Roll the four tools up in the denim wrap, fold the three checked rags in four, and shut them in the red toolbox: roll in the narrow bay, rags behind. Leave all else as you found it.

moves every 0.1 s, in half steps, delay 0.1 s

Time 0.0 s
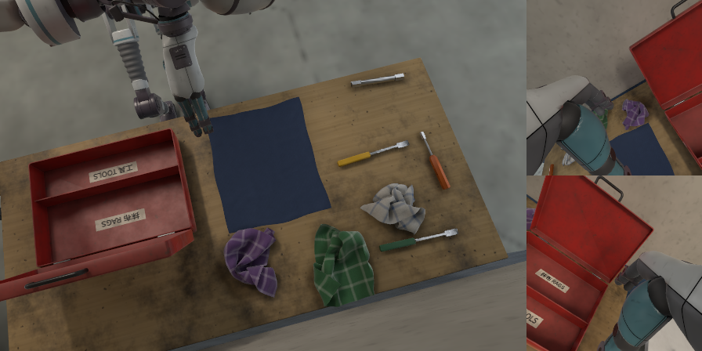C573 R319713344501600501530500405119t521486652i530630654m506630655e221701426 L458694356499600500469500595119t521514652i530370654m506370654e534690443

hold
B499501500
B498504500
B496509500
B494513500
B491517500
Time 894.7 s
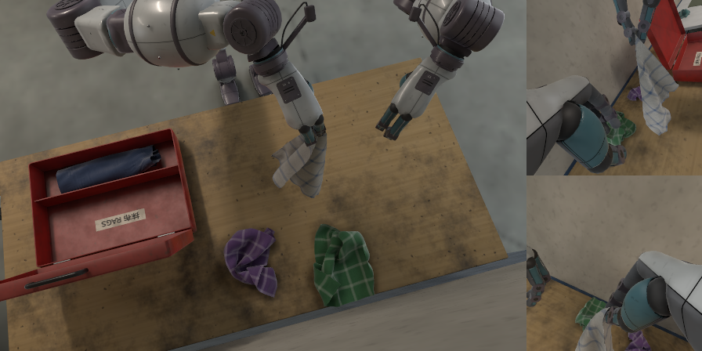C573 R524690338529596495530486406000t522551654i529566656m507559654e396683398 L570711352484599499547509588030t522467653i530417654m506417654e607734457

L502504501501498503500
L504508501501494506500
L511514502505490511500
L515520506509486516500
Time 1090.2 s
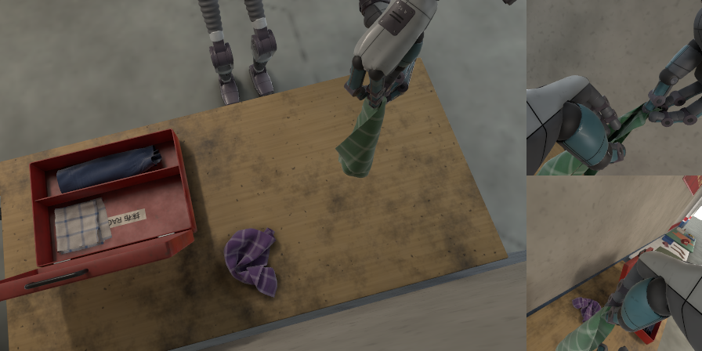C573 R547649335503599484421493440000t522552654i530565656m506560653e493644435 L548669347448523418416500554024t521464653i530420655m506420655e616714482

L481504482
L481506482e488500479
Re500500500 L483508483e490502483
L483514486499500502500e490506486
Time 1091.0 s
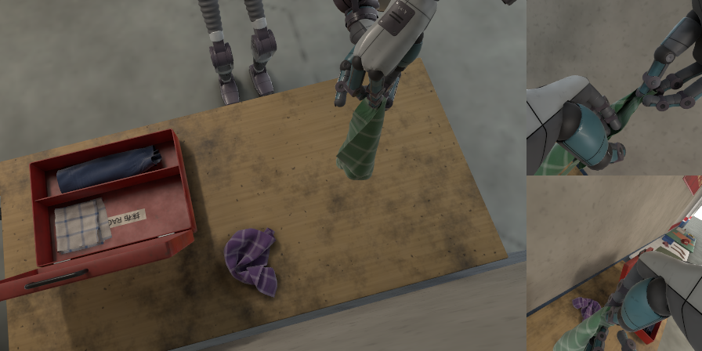C573 R546649335503599484421493439000t522552654i530565656m506560653e493644435 L541673341448522418416500554024t521464653i530420655m506420655e612716476

L494528498
L497528498
L497528498
L498526499
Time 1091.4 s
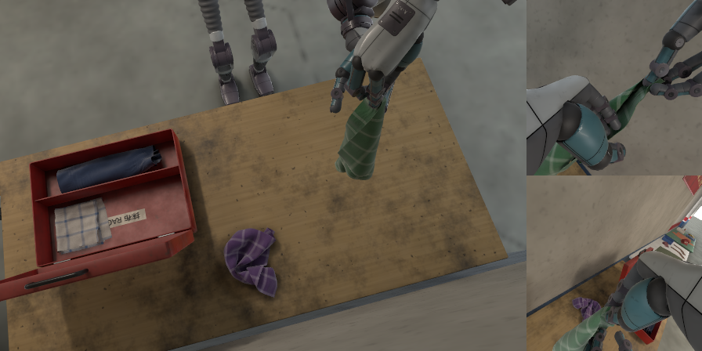C573 R546649335503599484421493440000t522552654i530565656m506560653e493644435 L540678340448522418416500554024t521464653i530420655m506420655e611720476

L498522499e503508507
Re500500500 L500516500
L500510500
L500504500
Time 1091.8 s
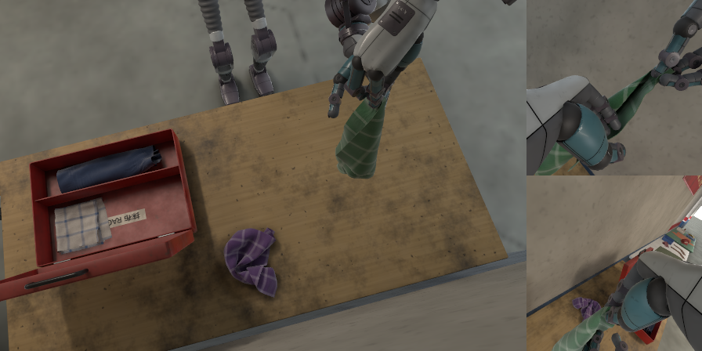C573 R547649335503599484421493440000t522552654i530565656m506560653e493644435 L540683340448522418416500554024t521464653i530420655m506420655e611723477

hold
hold
hold
hold
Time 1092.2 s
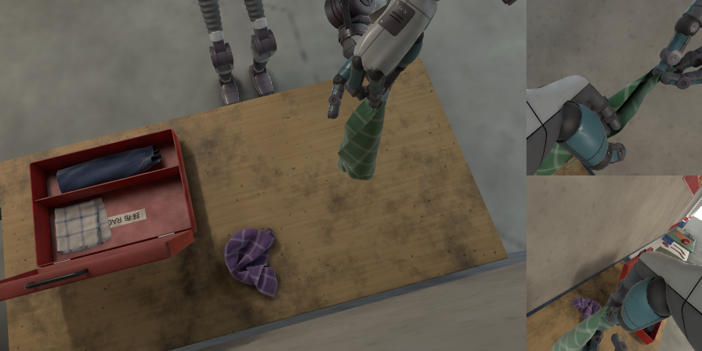C573 R546649335503599484421493440000t522552654i530565656m506560653e493644435 L539684340448522418416500554024t521464653i530420655m506420655e611723477

hold
hold
hold
hold
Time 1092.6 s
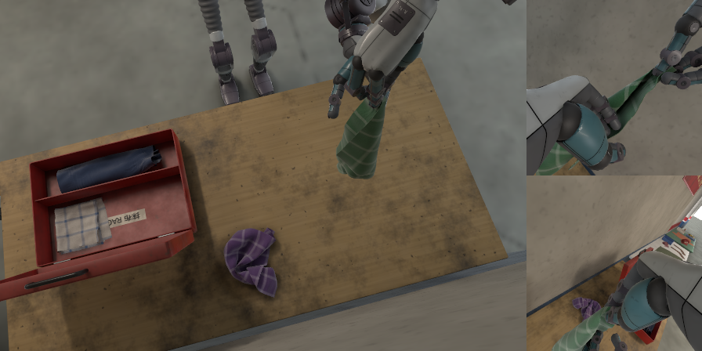C573 R547649335503599484421493439000t522552654i530565656m506560653e493644435 L540684340448522418416500554024t521464653i530420655m506420655e611723477

hold
hold
hold
hold
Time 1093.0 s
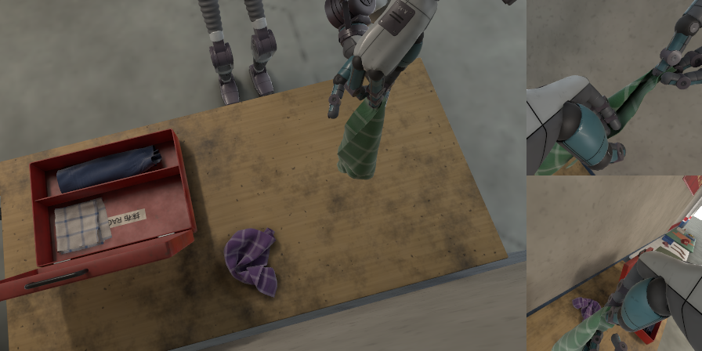C573 R547649335503599484421493440000t522552654i530565656m506560653e493644435 L540684340448522418416500554024t521464653i530420655m506420655e611723477

hold
hold
hold
hold
hold
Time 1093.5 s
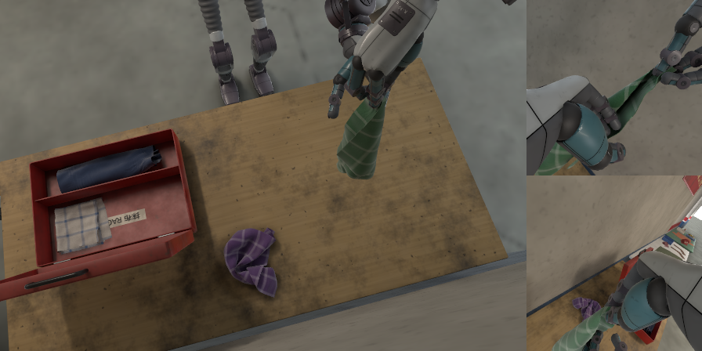C573 R547649335503599484421493440000t522552654i530565656m506560653e493644435 L540684340448522418416500554024t521464653i530420655m506420655e611723477

hold
L500502500500498500500
L501506498500496500500
L501512498500494500500
L502516497500490500500
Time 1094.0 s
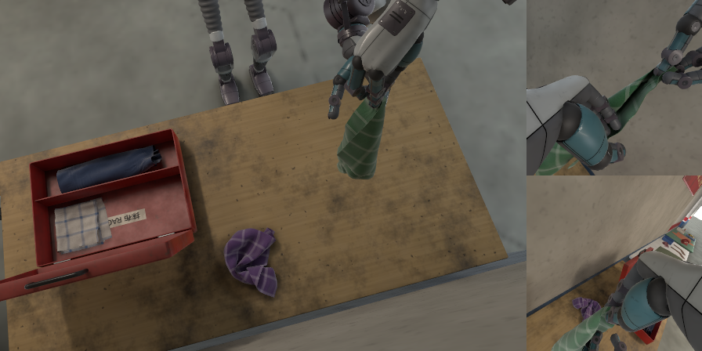C573 R547649335503599484421493440000t522552654i530565656m506560653e493644435 L540684340449522417415500552024t521464653i530420655m506420655e611723477

L503520495500488500500
L505522493500486500500
L505524493500486500500
L503524495501486498500e489510488
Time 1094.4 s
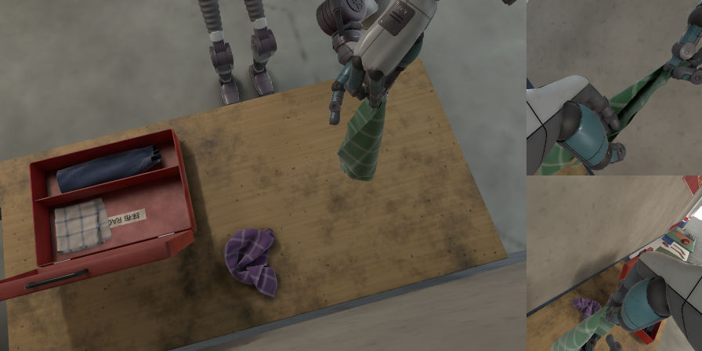C573 R547649335503599484421493440000t522552654i530565656m506560653e493644435 L541688339456522413410500545024t521464653i530420655m506420655e609726475

Re500500500 L502524494500488500500e490508490
L501522496500488500500
L501524496500490500500
L501526496500490500500
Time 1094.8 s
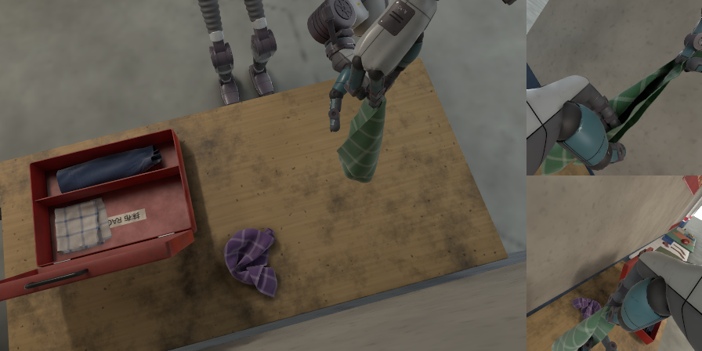C573 R546649335503599484421493440000t522552654i530565656m506560653e493644435 L542693338464522409407500537024t521464653i530420655m506420655e606728473

L501522496500492500500
L501520496500492500500
L501514496500494500500
L499510497500496500500
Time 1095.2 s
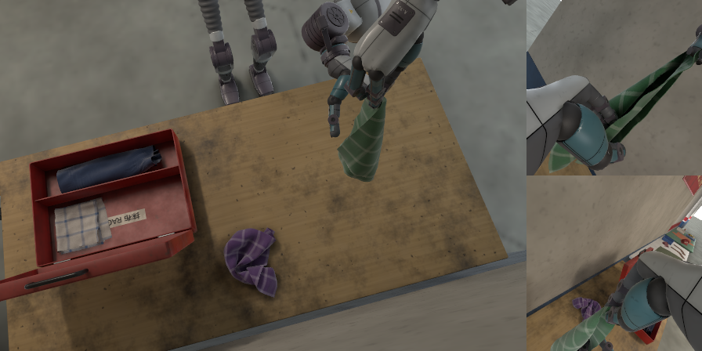C573 R547649335503599484421493440000t522552654i530565656m506560653e493644435 L542698337469522408405500532024t521464653i530420655m506420655e604732472

hold
hold
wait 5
L500502500
L500506500
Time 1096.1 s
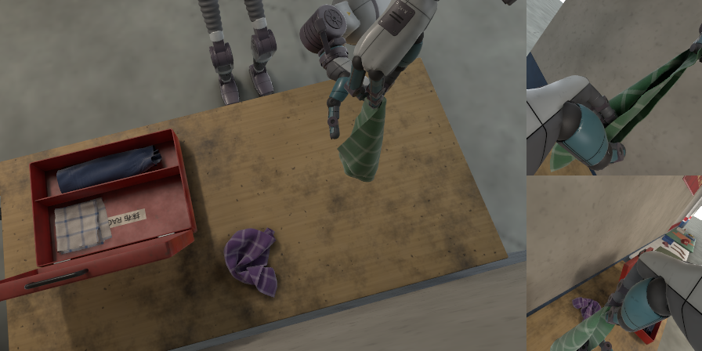C573 R547649335503599484421493440000t522552654i530565656m506560653e493644435 L542698337470522407405500530024t521464653i530420655m506420655e603733471

L500512500e504502505
L500518500497502501500e506504509
L502520501
L502524501497502501500
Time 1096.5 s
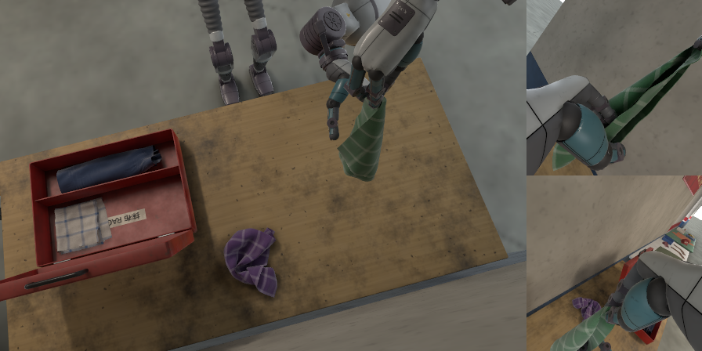C573 R547649335503599484421493439000t522552654i530565656m506560653e492644435 L542700337470522407405500531024t521464653i530420655m506420655e603733472

L502522501
L502526501499502502500
L502526501499504502500
L502526501497504501500
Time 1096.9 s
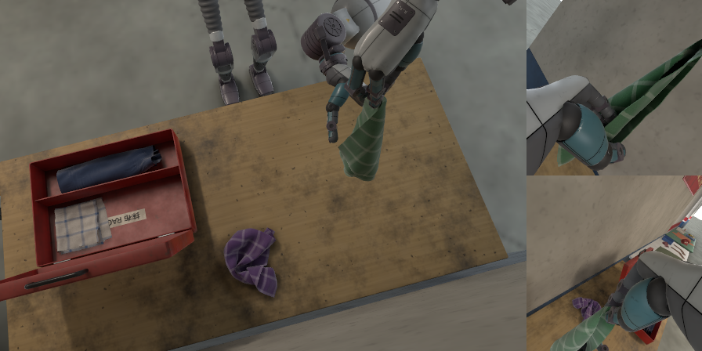C573 R547649335503599484421493439000t522552654i530565656m506560653e492644435 L542705337469520407405500532024t521464653i530420655m506420655e604736474

L502526501497502501500e504512512
Re503502502 L500526500497502501500e505510511
L500520500497502501500
L500518500
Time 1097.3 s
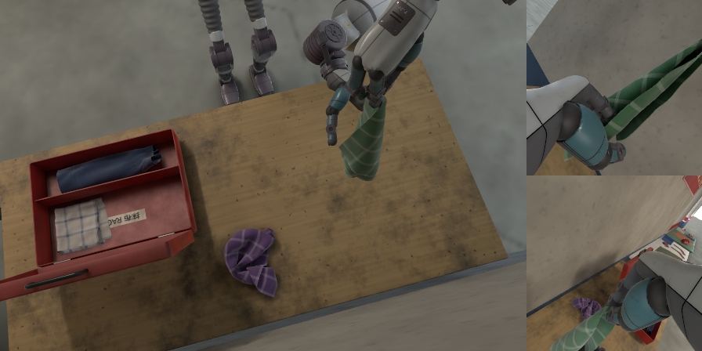C573 R547649335503599484421493440000t522552654i530565656m506560653e492644435 L543711337467519408406500534024t521464653i530420655m506420655e604739477

L502512501499502502500
L502510501
hold
hold
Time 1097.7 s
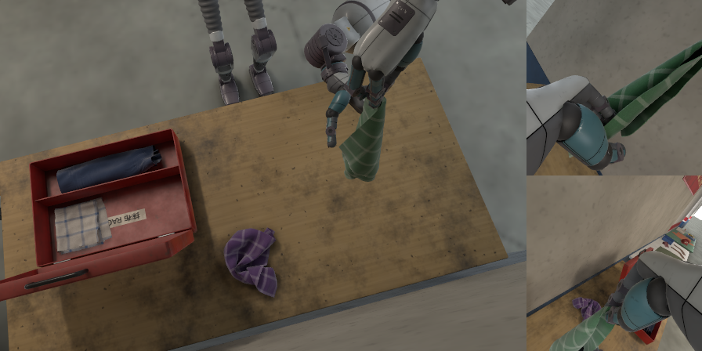C573 R546649335503599484421493439000t522552654i530565656m506560653e492644435 L543714337465518408406500535024t521464653i530420655m506420655e605741478

hold
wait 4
L500502500t500496500i500504500m500504500
Lt500495500i500506500m500506500
L498504499t500495500i500506500
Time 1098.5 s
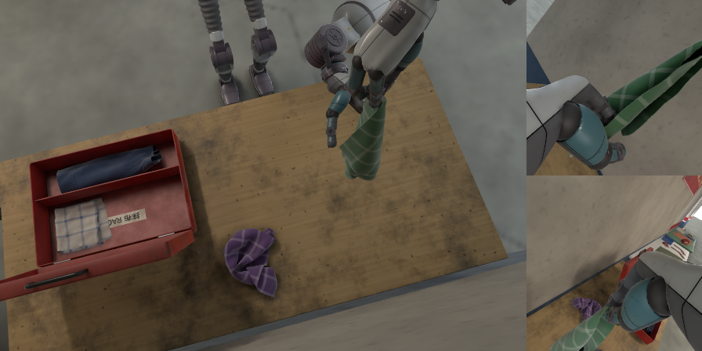C573 R547649335503599484421493439000t522552654i530565656m506560653e492644435 L543714337465518408406500535020t521462653i530422655m506422655e605741479

L498504499t500495500i500506500m500506500
Lt500496500i500506500m500506500
Lt500496500i500506500m500506500
Lt500495500i500507500m500506500
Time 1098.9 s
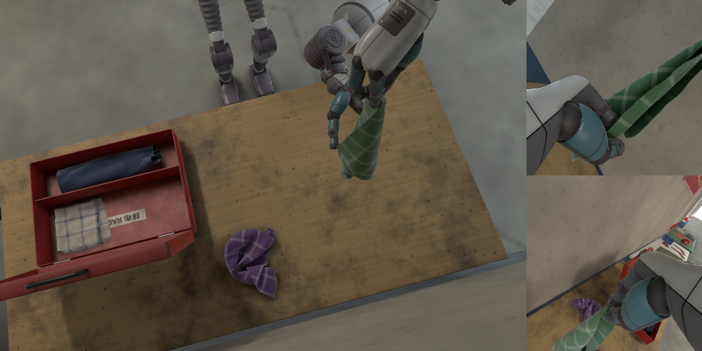C573 R547649335503599484421493439000t522552654i530565656m506560653e492644435 L542714337465518408406500535007t522456653i530429655m506429655e604742479

Lt500495500i500507500m500506500
Lt500495500i500507499m500506500
Lt500495500i500506499m500506500
Lt500493499m500504499
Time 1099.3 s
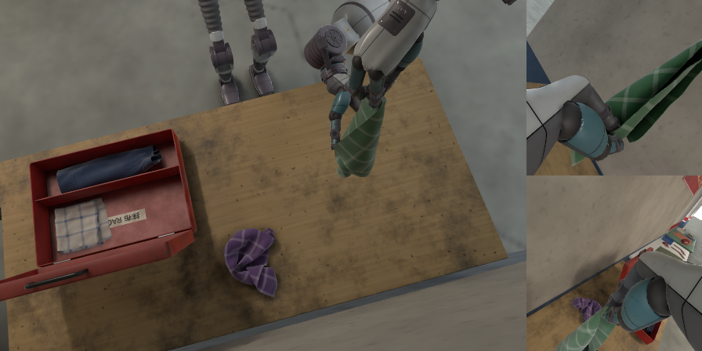C573 R547649335503599484421493439000t522552654i530565656m506560653e492644435 L542714337465517408406500535000t522453654i530435656m506436655e604742479

Lt500491497i500509497m500503498
Lt502478492i499516494m501507496
Lt503467486i498523490m501510494
Lt504464484i498524489m501511494
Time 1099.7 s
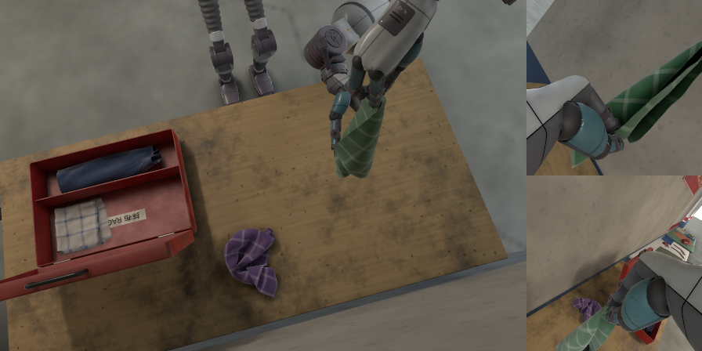C573 R547649335503599484421493439000t522552654i530565656m506560653e492644435 L542714337465517408406500535000t522453654i531437655m506440654e604742479

hold
Li498524489m501508496
hold
hold
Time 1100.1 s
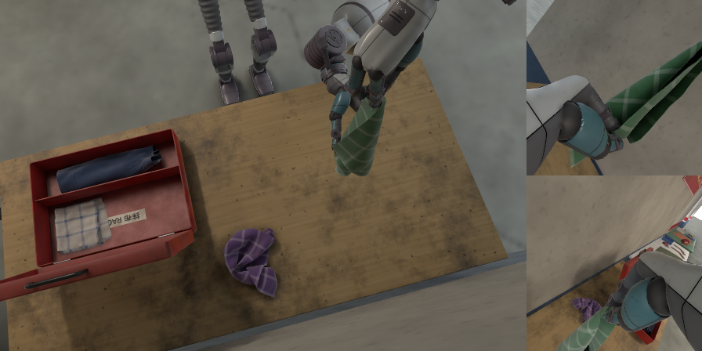C573 R547649335503599484421493439000t522552654i530565656m506560653e492644435 L542714337465517408406500535000t522452654i530437655m505442653e604742479

hold
hold
hold
hold
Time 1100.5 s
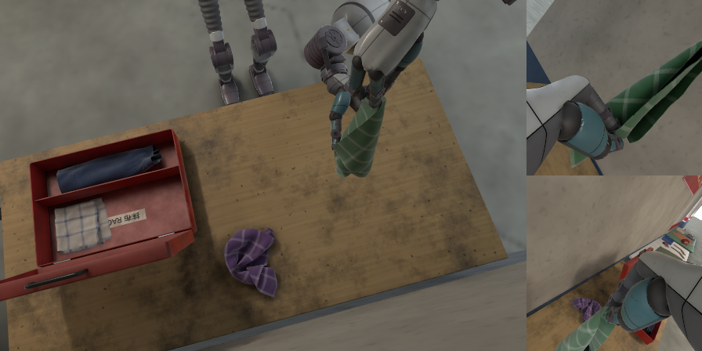C573 R547649335503599484421493439000t522552654i530565656m506560653e492644435 L542714337465517408406500535000t522452654i530437655m505443653e604742479

hold
R499502497e477494484 L506496502501502498500
R496504495501498498500e450484463 L514494505504504498500
R490504490501496496500 L525486510508510496500
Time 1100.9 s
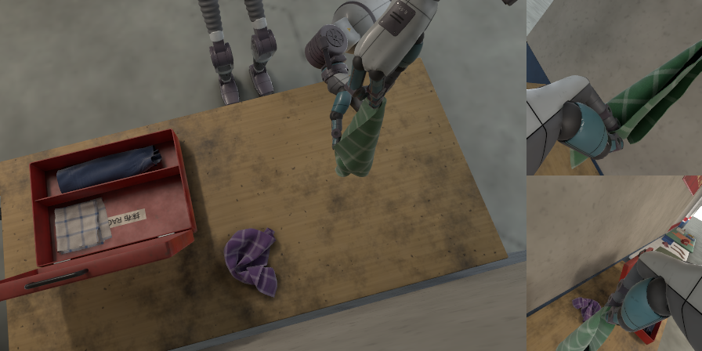C573 R547649335503599484421493439000t522552654i530565656m506560653e491644434 L543714337465518408407500536000t522452654i530437655m505443653e605741479

R482512490500494493500 L533484516512514494500e547454535
R478514490501494491500 L547474520514518490500
R475516490502492489500 L553472522517522490500t504466485
R478516490501492488500 L555470523518524491500
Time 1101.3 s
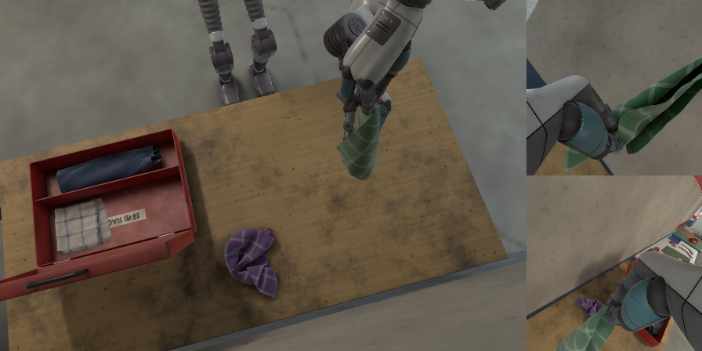C573 R543652333508598484423496436000t522552654i530565656m506560653e474640423 L550711341457527414411502545000t522452654i530437655m505443653e613733485

R478516490501492488500 L556472521518524491500
R475518490502492487500e427500464 L551472518518522488500e538426543
R474520489504492488500e428502467 L547470513517522485500e533426533
R472522488501492488500 L540466508516520484500e523432523
